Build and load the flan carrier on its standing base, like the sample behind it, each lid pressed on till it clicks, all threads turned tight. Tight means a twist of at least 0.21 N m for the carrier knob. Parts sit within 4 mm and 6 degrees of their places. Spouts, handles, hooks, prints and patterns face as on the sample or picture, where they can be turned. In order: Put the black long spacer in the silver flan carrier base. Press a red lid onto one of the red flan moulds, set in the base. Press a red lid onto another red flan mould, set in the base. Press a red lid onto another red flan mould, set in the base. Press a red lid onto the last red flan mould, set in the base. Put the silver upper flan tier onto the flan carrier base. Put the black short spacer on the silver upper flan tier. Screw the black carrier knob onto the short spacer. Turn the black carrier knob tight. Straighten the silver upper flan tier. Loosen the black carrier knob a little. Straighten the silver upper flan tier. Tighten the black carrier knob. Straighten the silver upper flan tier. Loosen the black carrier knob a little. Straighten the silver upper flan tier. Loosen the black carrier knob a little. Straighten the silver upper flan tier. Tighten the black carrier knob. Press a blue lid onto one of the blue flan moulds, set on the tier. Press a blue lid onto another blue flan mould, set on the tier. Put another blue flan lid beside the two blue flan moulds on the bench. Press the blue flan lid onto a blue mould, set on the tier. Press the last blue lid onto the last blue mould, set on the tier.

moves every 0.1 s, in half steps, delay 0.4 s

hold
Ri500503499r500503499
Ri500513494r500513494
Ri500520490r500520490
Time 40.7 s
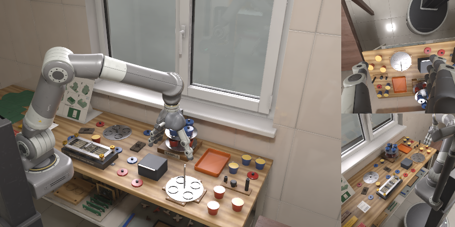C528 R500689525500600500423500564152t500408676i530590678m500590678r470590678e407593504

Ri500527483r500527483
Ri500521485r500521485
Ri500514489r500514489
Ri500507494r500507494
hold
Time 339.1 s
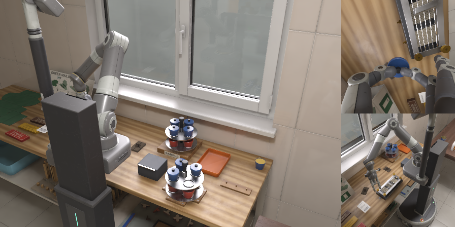C528 R374739670500600501422500438008t500484657i530600674m500515659r470599674e435610626

R554492489499504498500e528490473
R528496495
R512500499499502498500
hold
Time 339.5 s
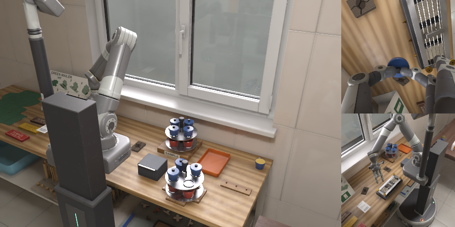C528 R396736666499600500418499443008t500484657i530600675m500515659r470595676e447602613

hold
hold
B505500500
B516500500
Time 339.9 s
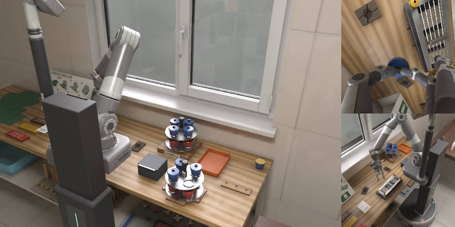C528 R402735665500600500417500444008t500484657i530600675m500515659r470595676e451600609

B529500500
R503502505 B535500500
B529500500
B514500499
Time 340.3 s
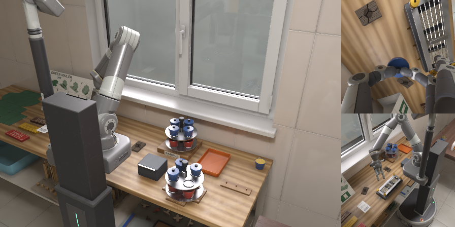C528 R402735666500600500417500444008t500484657i530600675m500515659r470595676e451600610

B503500493
B499500481
R503500500 B499500466
B500500453
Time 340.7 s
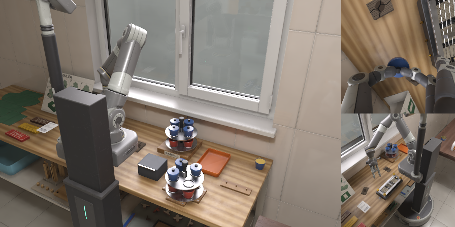C528 R409735678500600500417500444008t500484657i530600675m500515659r470595676e457600621

B500500442
R502500499 B500500434
B500500430
B500500428
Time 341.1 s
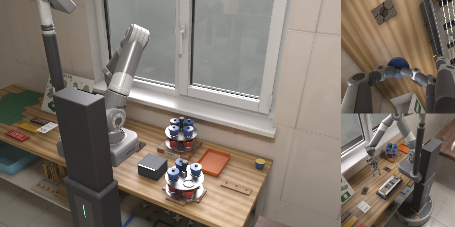C528 R418735678500600500413500450008t500484657i530600675m500515659r470595676e461600619

B500500429
R500498500 B500500433
B500500442
B500500452
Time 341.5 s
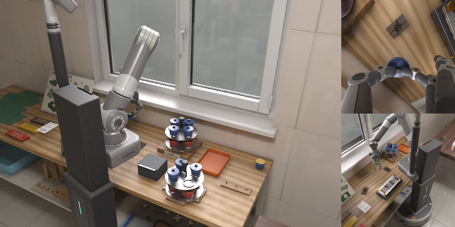C528 R442735676500600500405500469008t500484657i530600675m500515659r470595676e472600611

R497500500 B500500464
B500500478
B500500492
R497500502
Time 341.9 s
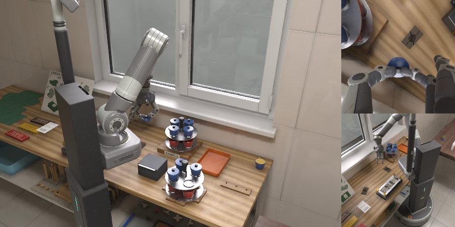C528 R465735670500600500401500488008t500484657i530600675m500515659r470595676e482601599

hold
hold
hold
R502482499500502500500
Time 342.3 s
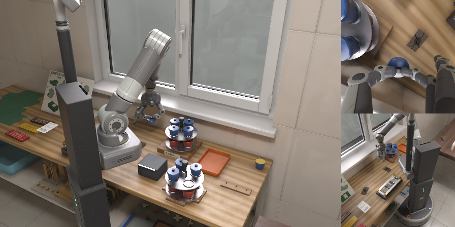C528 R471735667500600500400500494008t500484657i530600675m500515659r470595676e485600594

R502460496500504500500
R511434488500506500500
R526416477500508500500
R544420462500508500500
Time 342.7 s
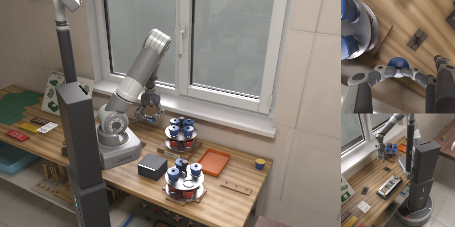C528 R471735668500600500400500494008t500484657i530600675m500515659r470595676e485601595

R560436446498508501500
R572458435498510501500
R578476431498510501500
R579492428500510500500
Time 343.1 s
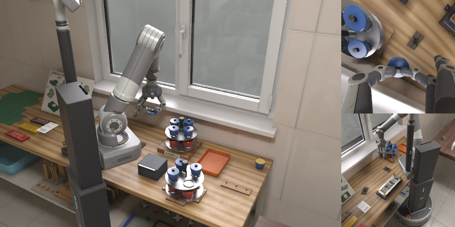C528 R475719664500600501400500498008t500484657i530600675m500515659r470595676e479594585

R579502428500510500500
R579508428497508500500e505502462
R580510429497508500500e512504465
R581512431499510498500
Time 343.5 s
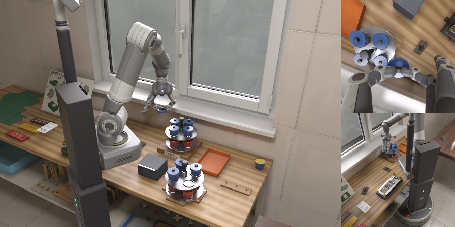C528 R490711650500600501400500505008t500484657i530600675m500515659r470595676e471588571

R582512433499510498500
R586512438499510498500
R590512440499510498500
R592512446500508500500
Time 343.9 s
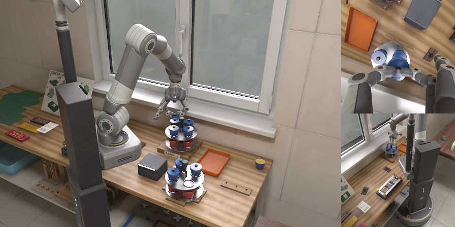C528 R508713634499600500401499512008t500484657i530600675m500515659r470595676e470588562

R592512450500508500500
R597512457499510498500
R599512463499510498500
R600512469499510498500
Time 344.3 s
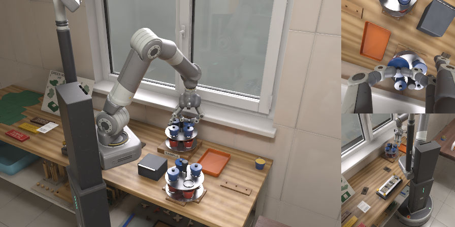C528 R527716620500600500402499519008t500484657i530600675m500515659r470595676e476590556

R603512472499510498500
R604512481499508498500
R605512486499508498500
R605512490500510497500
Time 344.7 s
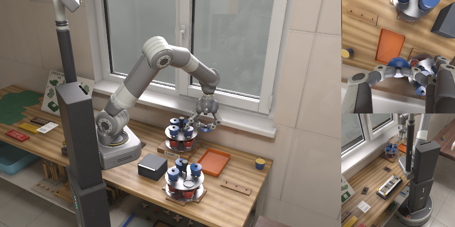C528 R548718611499600500403499526008t500484657i530600675m500515659r470595676e487597551

R605510493500510497500e557558509
R605512493500508497500
R606516492499508498500
R605522493499510498500
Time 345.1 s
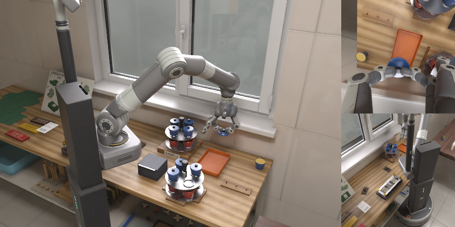C528 R571721606499600500405499533008t500484657i530600675m500515659r470595676e500608551

R601528495500510497500
R593538494499508496500
R584548495499508496500
R569562498500508497500
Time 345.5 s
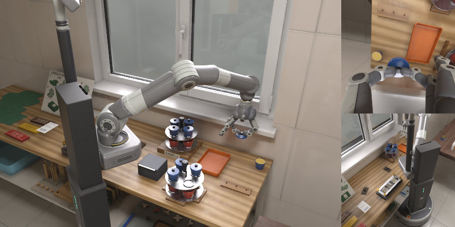C528 R595724604498600500408499539008t500484657i530600675m500515659r470595676e513622555

R555574498500508497500
R533566499500506497500
R516546501500504497500
R504522502
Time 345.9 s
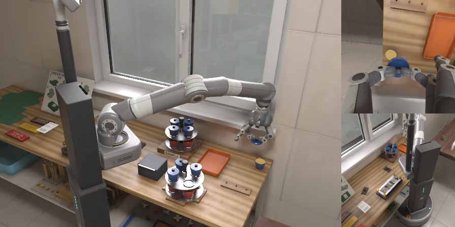C528 R614734602499600500411499545008t500484657i530600675m500515659r470595676e524641564

hold
hold
hold
R500516497
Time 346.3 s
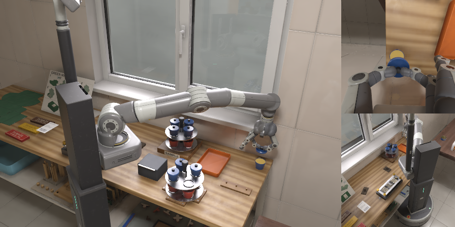C528 R620746602499600500413499549008t500484657i530600675m500515659r470595676e529657570

R503538493
R501554492
R501558492
R499548496
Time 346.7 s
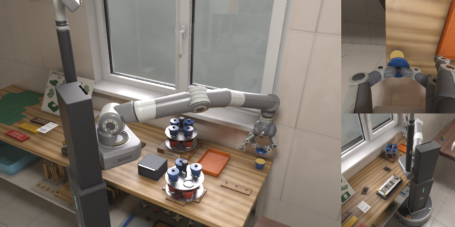C528 R620747602500600500413500549008t500484657i530600675m500515659r470595676e529657570

R500532500
R501522502
R500516500
hold
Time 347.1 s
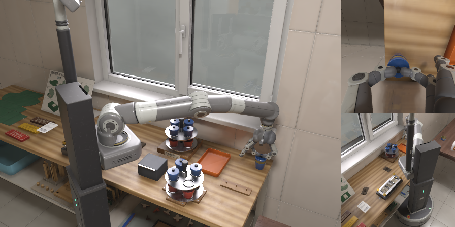C528 R620759600500600500413500549008t500484657i530600675m500515659r470595676e530663569

R500502500
hold
hold
R500506500t500508496m500487493r500501500
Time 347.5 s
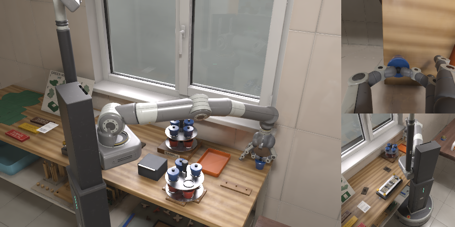C528 R621763601500600500413500549007t500484657i530600675m500515659r470595676e531666570

R500512500t500512493i500501499m500480488r500502499
R500518500t500514493i500500499m500478487r500501500
R500522500t500514493i500499500r500499500
R500526500i500497501
R500530500i500495502
R500532500498500501500
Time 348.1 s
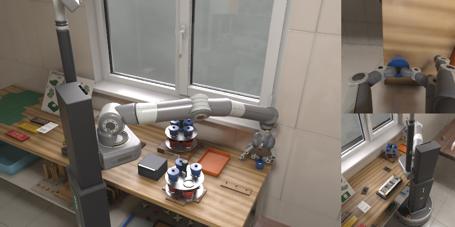C528 R621763601500600500413500549007t500484657i530600675m500515659r470596676e531667570

hold
hold
R500512500
R497492500498502501500e500490490
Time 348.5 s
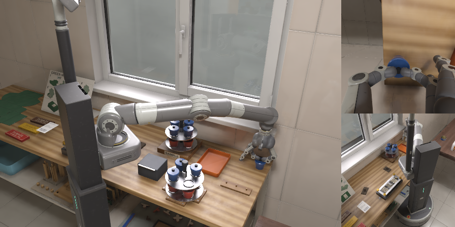C528 R621764600501600501413500549007t500485656i530597675m500515658r470595676e531667570

R492470496500510500500
R483448490500520500500
R470444482500528500500
R456454475500534500500
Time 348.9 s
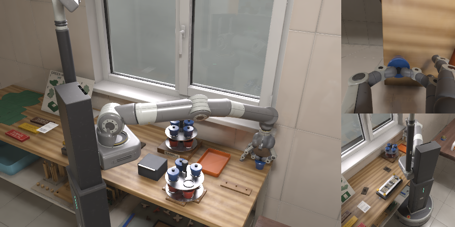C528 R621764600500600500413500549007t500485656i530595676m500516658r470595676e531667570

R448462471500538500500
R445464467500538500500
R444470468501538502500
R445470467501538502500
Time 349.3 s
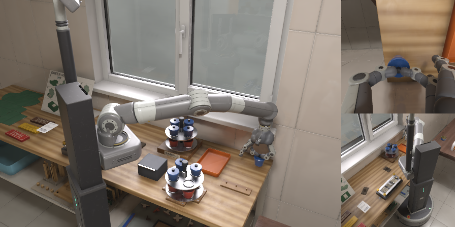C528 R617755598500600500420500560007t500485657i530595676m500515660r470595676e529656564

R445470467500536503500
R444470468500536503500
R445470467501536502500e464448469
R445470467501536502500t500513492m500477486e461450471
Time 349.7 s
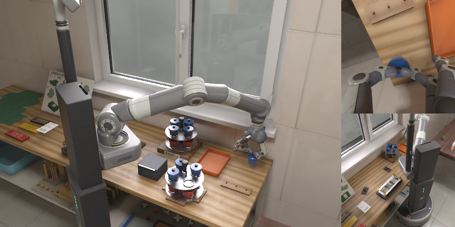C528 R605748592501600500441501581007t500485657i530595676m500515660r470595676e522638554

R445470467500538503500e459450480
R445470470500538503500
R447470469500536500500
R445470467500536500500
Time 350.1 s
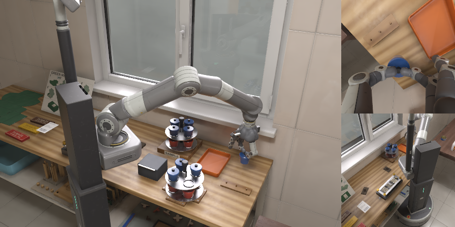C528 R593742585501600500466500594007t500485657i530595676m500515660r470595676e514625547

R445470467501536502500
R445472467500536503500
R445472467500538503500
R447470469501538502500
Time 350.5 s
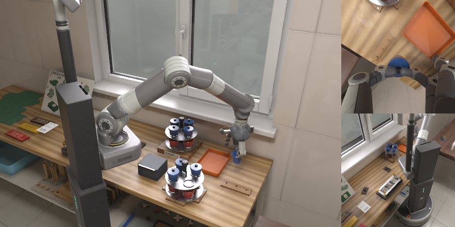C528 R581735578501600500494500600007t500485657i530595676m500515660r470595676e504613544

R445470467500536500500
R445470467498536501500
R447470469500536503500
R445470467501536502500
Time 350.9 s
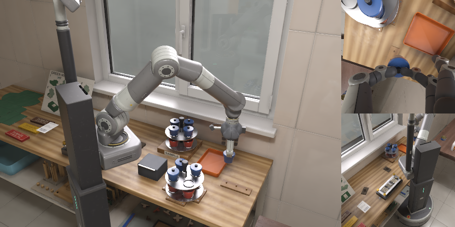C528 R569729571500600500523500597007t500485657i530595676m500515660r470595676e492603543

R445472467501536502500
R444472468500538503500
R444472468498538501500
R445474467500536500500
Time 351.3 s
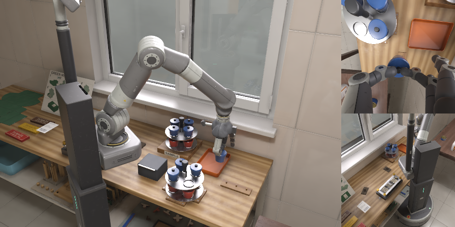C528 R557722564501600500549500587007t500485657i530595676m500515660r470595676e479594545

R444478466501536502500
R442482465500536503500
R443488467500536503500
R441494468501538502500
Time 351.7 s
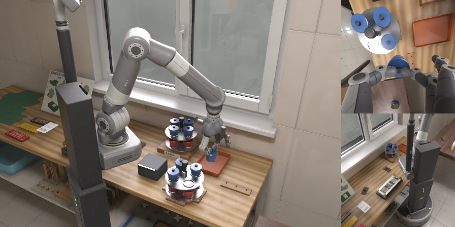C528 R544716557501600500572500569007t500485657i530595676m500515660r470595676e466587549

R443510467500538500500
R449526469498536501500
R465540478500534503500
R481546487501530502500
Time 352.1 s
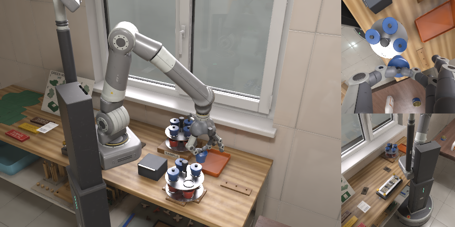C528 R532712549500600500588500547007t500485657i530595676m500515660r470595676e453583556

R491536494500520500500
R497520500498510501500
R498508501498504501500
R500502500
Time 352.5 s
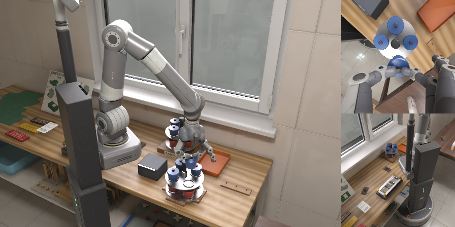C528 R521717543500600500598500520007t500485657i530595676m500515660r470595676e449582557

hold
hold
hold
R499520498500500497500
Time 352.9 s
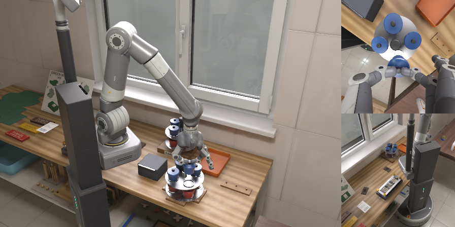C528 R520723542499600500600501510007t500485657i530595676m500515660r470595676e453583555

R497542500e525508470
R497556500e540516460
R499560498e548520464
R500550503
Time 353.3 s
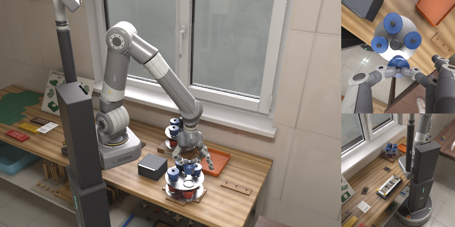C528 R520723542499600500600501510007t500485657i530595676m500515660r470595676e453583555

R501532502
R500520500
R499516498m500477484
R500510500
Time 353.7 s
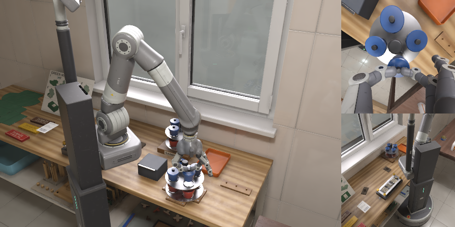C528 R519735542500600500600500510007t500485657i530595676m500515660r470595676e461586547

hold
hold
Rt500510494m500482489
R500498500t500503498m500493497
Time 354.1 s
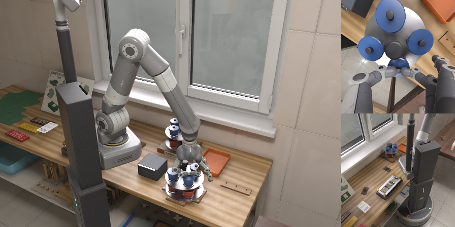C528 R519741542500600500600500510007t500485657i530595676m500515660r470595676e466588545

Rt500499500m500501500
R500496500t500498500m500502500
R500488500t500497500m500503500
R500474500t500496500m500503500
R501450494t500493500i500514493m500505500r500514493
R502428489i500520489r500517491
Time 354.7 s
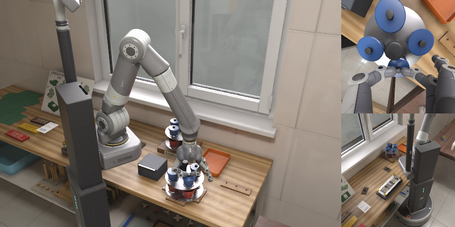C528 R519741542501600500600499510010t500484657i530595676m500517660r470595676e466588545

R505416482i500520488m500502500r500520488
R505414479i500515489r500515489
R506420477t500499501i500511491r500512491
R505430479r500508494
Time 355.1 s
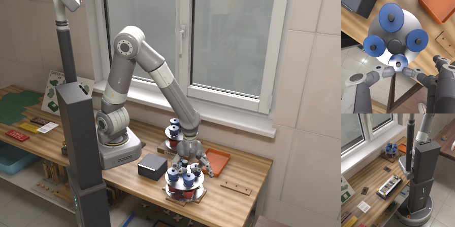C528 R520732541501600500600499510019t500479657i530602673m500521660r470602673e461586548

R505450482
R503470491i500502498r500501499
R502488496
Rr500502498
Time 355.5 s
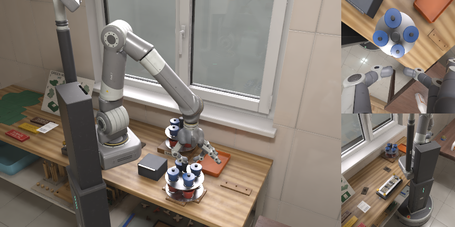C528 R521714537501600500599499510023t500476658i530622659m500522660r470622659e448582557

R500500500
hold
hold
hold
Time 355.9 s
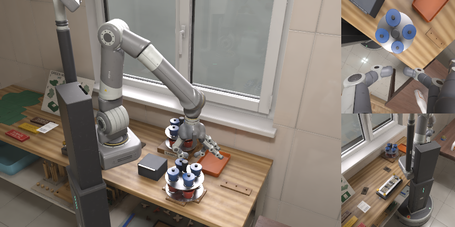C528 R521709535501600500600499510023t500476658i530624657m500522660r470622659e445581560

hold
hold
hold
hold
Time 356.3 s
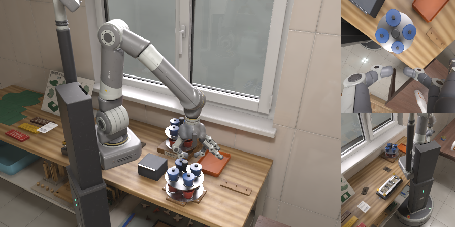C528 R521708535501600500600499510023t500476658i530624657m500522660r470622659e445581560

hold
hold
hold
hold
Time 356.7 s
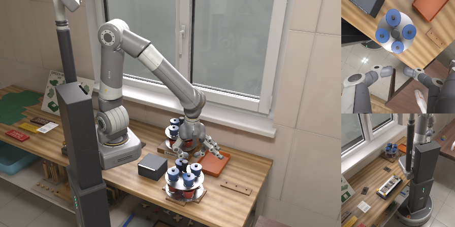C528 R521708535501600500600499510023t500476658i530624657m500522660r470623659e445581560

done
